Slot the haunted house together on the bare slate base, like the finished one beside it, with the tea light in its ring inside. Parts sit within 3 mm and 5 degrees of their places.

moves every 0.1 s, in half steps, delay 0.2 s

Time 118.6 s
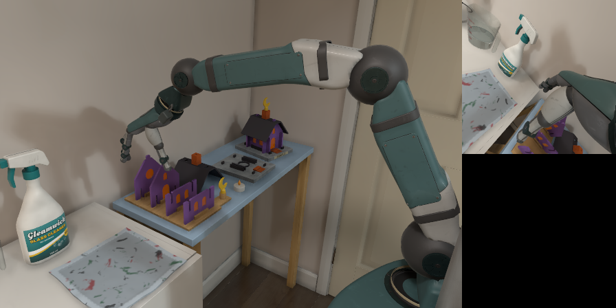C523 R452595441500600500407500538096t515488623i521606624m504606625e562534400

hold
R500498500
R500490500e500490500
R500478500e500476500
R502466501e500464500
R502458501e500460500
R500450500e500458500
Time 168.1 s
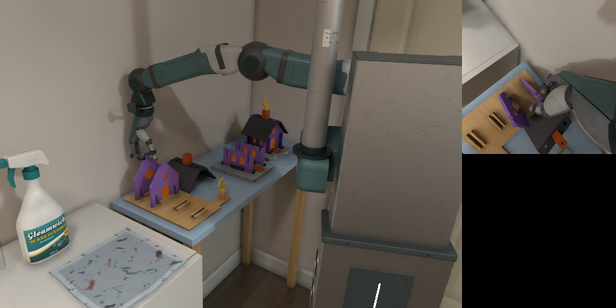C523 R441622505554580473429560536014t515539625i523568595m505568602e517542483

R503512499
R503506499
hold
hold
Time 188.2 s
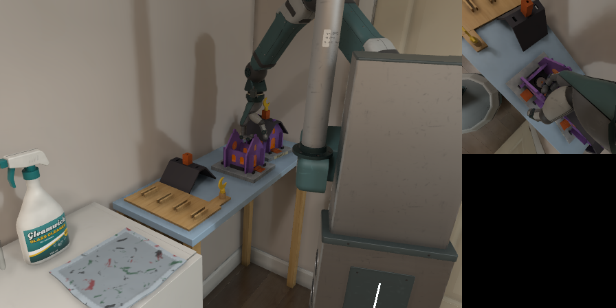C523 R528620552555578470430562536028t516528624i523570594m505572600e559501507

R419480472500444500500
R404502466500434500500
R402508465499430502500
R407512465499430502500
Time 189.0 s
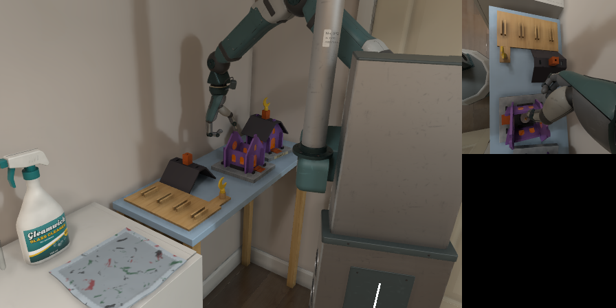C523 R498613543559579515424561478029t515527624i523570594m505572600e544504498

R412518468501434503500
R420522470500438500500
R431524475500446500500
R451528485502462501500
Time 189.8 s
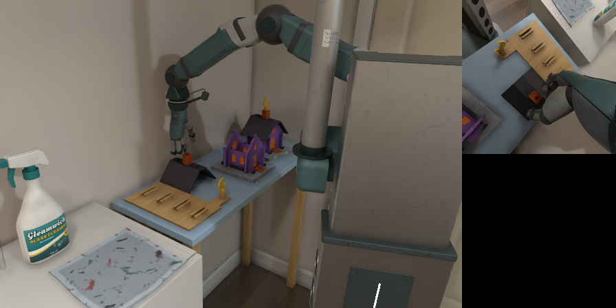C523 R466622534530580552461560431029t515527624i523570594m505572600e528521492

R502500501
R502502501
R502510501
R502520501
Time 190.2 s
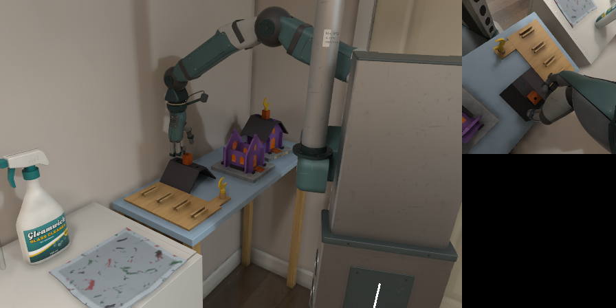C523 R465623534529580553462560430029t515527624i523570594m505572600e527522492

R502528501
R502532501
R502532501
R502526504
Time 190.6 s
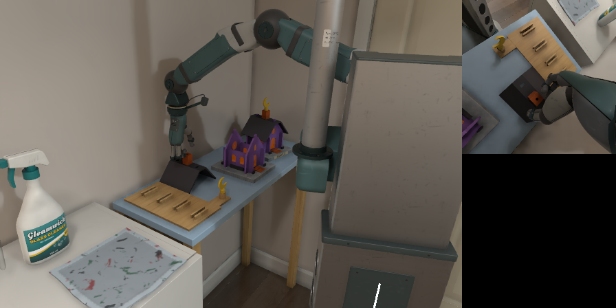C523 R466626534529580553462560430029t515527624i523570594m505572600e526524492

R502520504
R501514503
hold
R500502500
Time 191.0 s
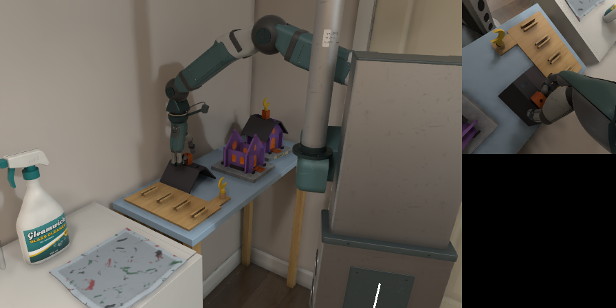C523 R466632535529580552462560430029t515527624i523570594m505572600e525527493

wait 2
Rt499506500
Rt500514496
hold
Rt502513496
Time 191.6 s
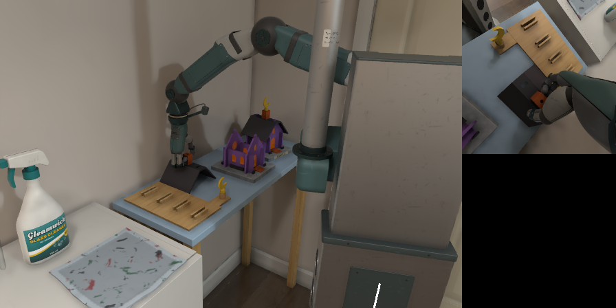C523 R466633535529580553461560430028t515528624i523570594m505572600e525528493

Rt502511496
Rt502511496
Rt502512495
Ri500499500m500499500
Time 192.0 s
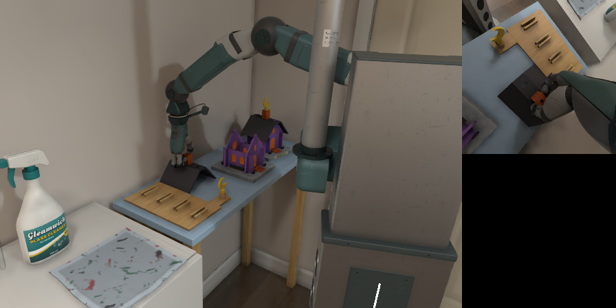C523 R466633535529580553461560430015t516541621i523570594m505572599e525528493

Rt502510496
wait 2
R500488500
R502474501
R502456501
R504442500
R510430503
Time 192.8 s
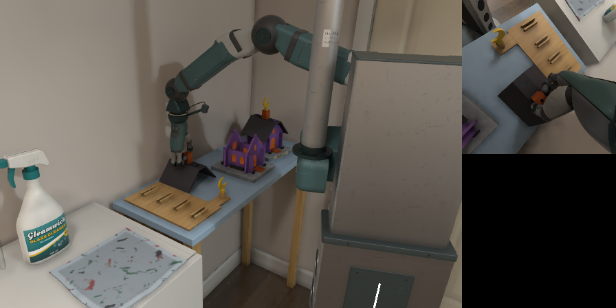C523 R466631535529580553462560430015t516542621i523571593m505573599e526526493

R517420510
R531412519
R544410524
R560416532
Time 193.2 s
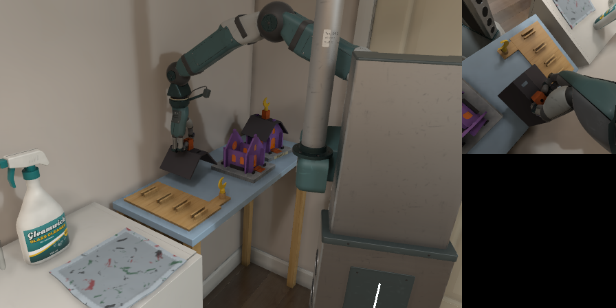C523 R468617536529580553462560430015t516542621i523571593m505573599e530517492

R573426542
R583440548498500499500
R588452551
R591458550498500499500
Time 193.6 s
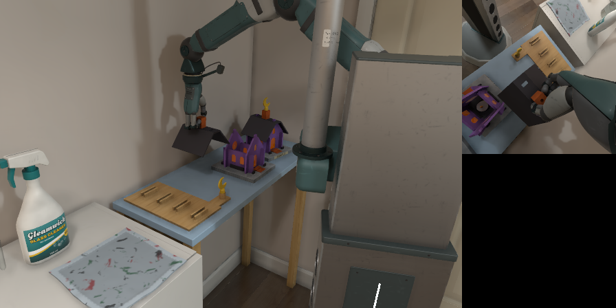C523 R479599543529580553461560430015t516542621i523571593m505573599e540504492

R591462550
R593476551498498499500
R590498552
R571534541
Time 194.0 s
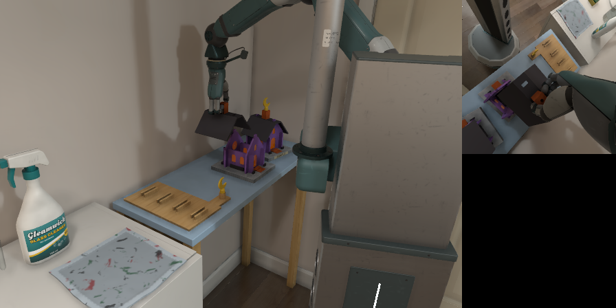C523 R498590553529580553462560430015t516542621i523571593m505573599e552495494

R549562527
R526570515
R512564507
R504552500
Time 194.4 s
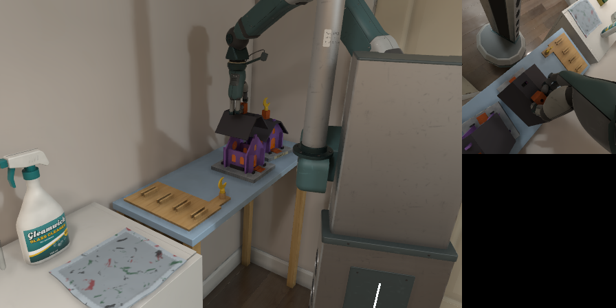C523 R514596562529580552463560429015t516542621i523571593m505573599e557494498

R501540498
R500520500500500500500
R500506500
hold
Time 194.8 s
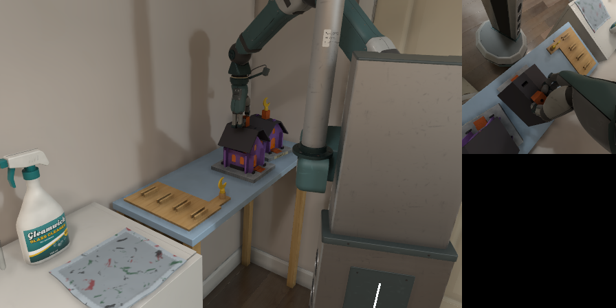C523 R515607563529580552463560429015t516542621i523571593m505573599e555498502

R501500498
hold
R501506503497500498500
R500512504494500494500
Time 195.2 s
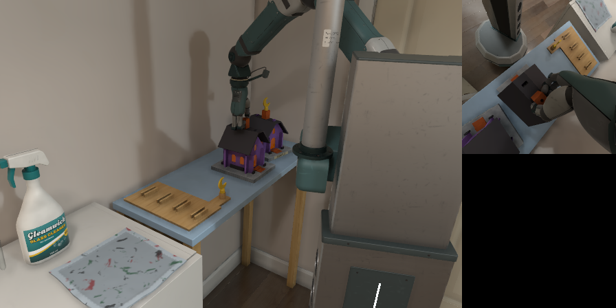C523 R515608563529580552463560429015t516542621i523571593m505573599e555499502

R501510503
hold
hold
hold
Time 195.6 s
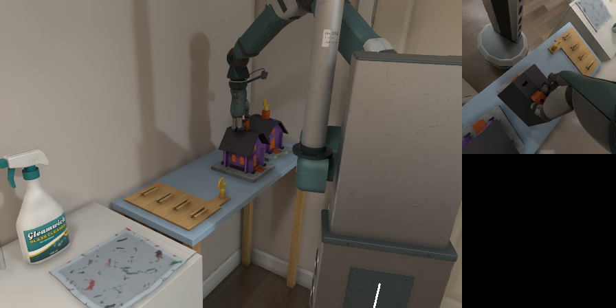C523 R515610563531581550464559427015t516542621i523571593m505573599e554501504

R499502502
R499506502
R500506500
R500504500
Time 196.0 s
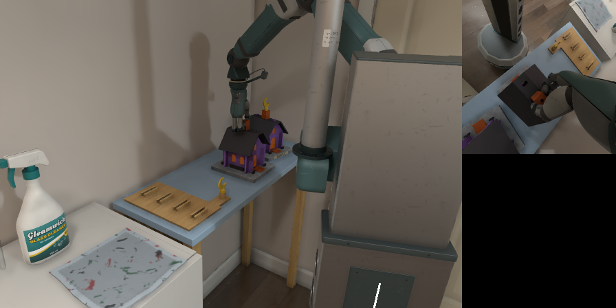C523 R515611563531581550464559427015t516542621i523571593m505573599e554502504

R500502500
R499502502
R500502500502498501500
R501502498503498502500
